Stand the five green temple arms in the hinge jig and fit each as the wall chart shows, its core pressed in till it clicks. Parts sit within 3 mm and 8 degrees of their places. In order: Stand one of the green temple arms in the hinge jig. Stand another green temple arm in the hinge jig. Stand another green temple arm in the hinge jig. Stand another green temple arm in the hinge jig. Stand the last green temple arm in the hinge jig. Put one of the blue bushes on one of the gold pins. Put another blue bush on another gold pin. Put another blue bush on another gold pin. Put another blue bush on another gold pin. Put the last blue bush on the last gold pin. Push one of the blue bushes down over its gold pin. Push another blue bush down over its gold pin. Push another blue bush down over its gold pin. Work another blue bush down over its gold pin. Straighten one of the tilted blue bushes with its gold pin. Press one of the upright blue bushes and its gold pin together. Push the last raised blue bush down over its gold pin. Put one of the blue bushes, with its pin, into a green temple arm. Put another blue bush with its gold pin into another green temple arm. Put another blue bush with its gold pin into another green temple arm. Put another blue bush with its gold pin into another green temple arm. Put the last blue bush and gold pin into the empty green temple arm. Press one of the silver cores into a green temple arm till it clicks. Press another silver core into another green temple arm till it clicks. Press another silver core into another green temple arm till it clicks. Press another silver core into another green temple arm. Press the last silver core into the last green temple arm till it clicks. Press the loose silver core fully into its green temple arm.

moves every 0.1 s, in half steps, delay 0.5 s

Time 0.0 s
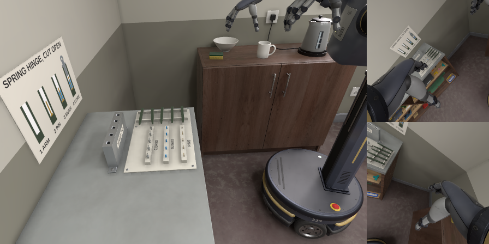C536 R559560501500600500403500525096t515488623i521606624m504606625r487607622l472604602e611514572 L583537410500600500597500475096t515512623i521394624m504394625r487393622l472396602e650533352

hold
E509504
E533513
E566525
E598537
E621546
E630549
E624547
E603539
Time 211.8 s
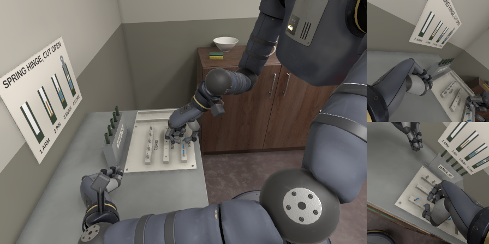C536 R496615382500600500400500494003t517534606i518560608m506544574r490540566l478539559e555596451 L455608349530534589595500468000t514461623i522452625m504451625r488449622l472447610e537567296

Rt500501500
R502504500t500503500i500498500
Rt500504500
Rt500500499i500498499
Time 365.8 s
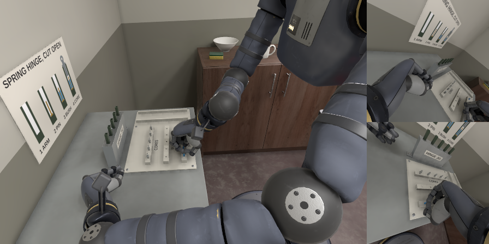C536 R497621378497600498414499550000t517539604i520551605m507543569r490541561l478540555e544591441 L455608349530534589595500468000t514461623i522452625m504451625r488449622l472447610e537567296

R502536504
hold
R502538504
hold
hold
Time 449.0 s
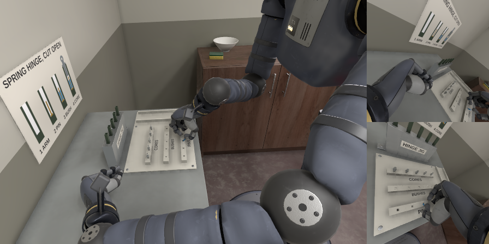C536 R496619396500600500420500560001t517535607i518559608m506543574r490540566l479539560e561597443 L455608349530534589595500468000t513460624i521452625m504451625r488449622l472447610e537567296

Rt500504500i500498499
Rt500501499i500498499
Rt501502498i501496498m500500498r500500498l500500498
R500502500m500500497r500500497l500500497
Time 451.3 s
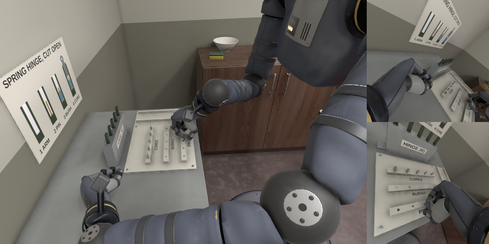C536 R497620396500600500420500560000t517539606i519551608m506544568r490541561l479540555e562597443 L455608349530534589595500468000t513460623i521451625m504451625r488449622l472447610e537567296

R500504502
R498504502
hold
R496504502
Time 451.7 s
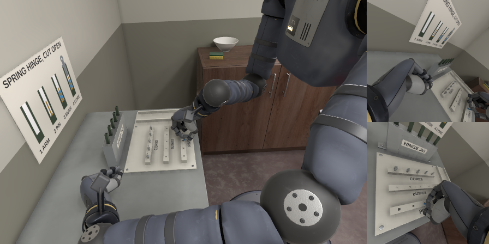C536 R497620396500600500420499560000t517539606i519551608m506544568r490541561l479540555e562597443 L455608349530534589595500468000t513460623i521451625m504451625r488449622l472447610e537567296

R496504504i501499498
R496502504
R496500504
R496498502
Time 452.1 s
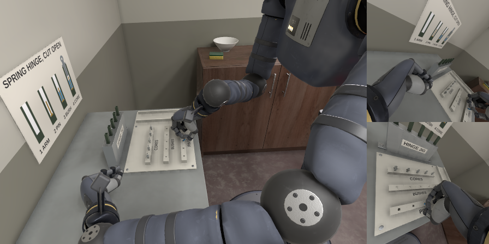C536 R496620396499600500420500560000t517539606i519551608m506544568r490541561l479540555e562597443 L455608349530534589595500468000t513460623i521451625m504451625r488449622l472447610e537567296

R496498502
hold
R498500502
hold
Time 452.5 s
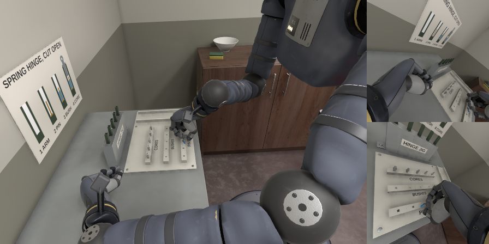C536 R496621397500600500420500560000t517540606i520551607m506544568r490541561l479540555e562597444 L455608349530534589595500468000t513460623i521451625m504451625r488449622l472447610e537567296

hold
Ri500498499
hold
hold
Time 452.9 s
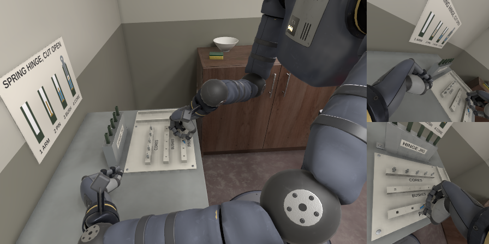C536 R495620397500600500420500560000t517540606i520551607m506544568r490541561l479540555e561597444 L455608349530534589595500468000t513460623i521451625m504451625r488449622l472447610e537567296

Rt500502499
Lt501498499
hold
hold
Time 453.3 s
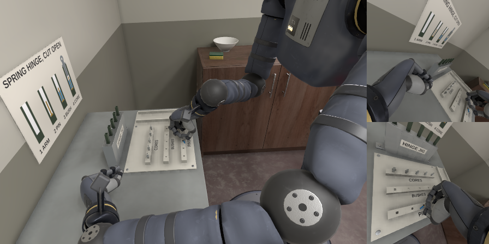C536 R495620397500600500420500560000t517540606i520551607m506544568r490541561l479540555e561597444 L455608349530534589595500468000t513460623i521451625m504451625r488449622l472447610e537567296

hold
hold
hold
hold
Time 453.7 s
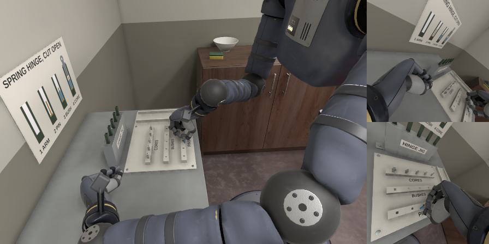C536 R495620397500600500420500560000t517540606i520551607m506544568r490541561l479540555e561597444 L455608349530534589595500468000t513460623i521451625m504451625r488449622l472447610e537567296

R500494500
R500486500t501500500i500500499l500500501
R500480500500492500500t500497500i499505500m500499503r500500502l500500502
R502476498500482500500t500493501i499509501m500499505r500499505l500499504e485498517
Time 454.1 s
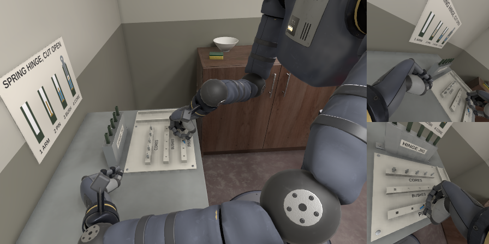C536 R495620397500600500420500560000t517540606i520551607m506544568r490541561l479540555e561597444 L455608349530534589595500468000t513461623i521451625m504451625r488449622l472447610e537567296

R502480498500468500500i498509501m500500502
R502486496500456498500m500500502r500500502
R504492496500450498500m500500502r500500501
R504494496500446500500
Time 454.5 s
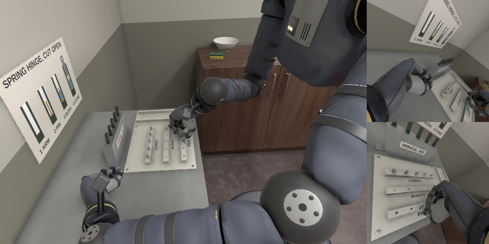C536 R495618397500600500418500558000t518539606i519553607m506544569r490541561l478540556e561597444 L455608349530534589595500468000t513461623i521451625m504451625r488449622l472447610e537567296

R502494496500444500500
R502494494500444500500e481488561
R504494494498444500500
R504494496498444500500
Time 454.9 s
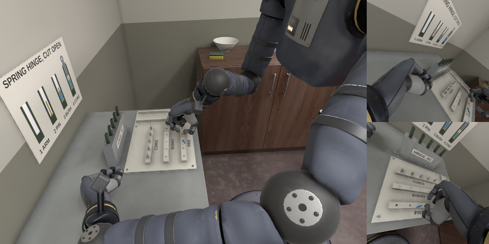C536 R496615396500600500405500531005t517533607i518562608m507543573r490540565l478539559e558597452 L455608349530534589595500468000t513461623i521451625m504451625r488449622l472447610e537567296

R502494496498444500500
R502494494500444498500
R504494494500444498500 Lt501497499
R504494494498444500500
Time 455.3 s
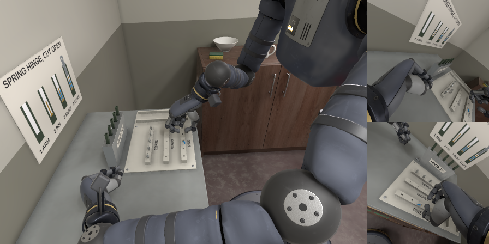C536 R496613395500600501402500482005t517533607i518562608m507543574r490540566l478539559e554594465 L455608349530534589595500468000t513461623i521451625m504451625r488449622l472447610e537567296

R504494496498444500500
R504494496500444498500
R502496496500444498500
R502496496500444500500
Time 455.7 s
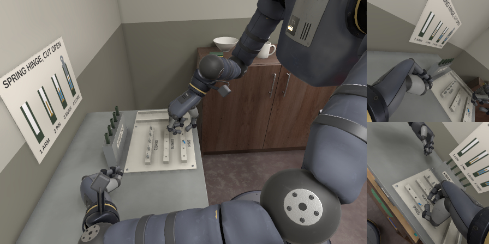C536 R497612393500600501415501447005t517533607i518562608m506543574r490540566l478539559e549589476 L455608349530534589595500468000t513460623i521451625m504451625r488449622l472447610e537567296

R502498498500444500500
R500498500498444498500
R500498500498444498500
R500500500500444500500
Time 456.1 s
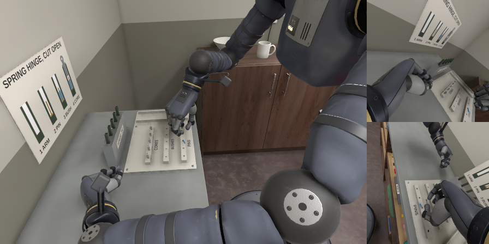C536 R497611392500600501450501414005t517533607i518562608m507543574r490540566l478539559e541583483 L455608349530534589595500468000t513460623i521451625m504451625r488449622l472447610e537567296

R500500500500444500500
R502500500500444498500
R500500500500444498500
R500500500500444500500
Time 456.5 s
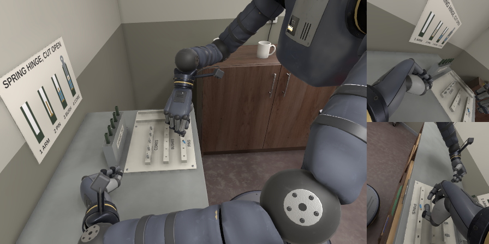C536 R498610392500600500485500401005t517533607i518562608m507543574r490540566l478539559e533576486 L455608349530534589595500468000t513460623i521451625m504451625r488449622l472447610e537567296

R500498500500444500500
R500500498500444500500
R500500498500444500500
R500500500500444500500
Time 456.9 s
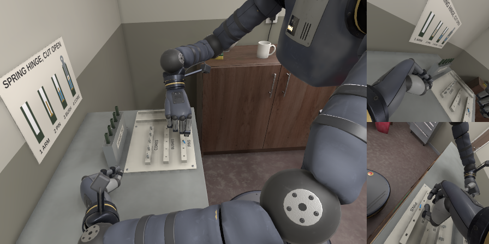C536 R498611392500600501528500404005t517533607i518562608m506543574r490540566l478539559e525571483 L455608349530534589595500468000t513460623i521451625m504451625r488449622l472447610e537567296

R500500500500444500500
R500502500502444498500
R500504500506444498500
R500506498508444498500
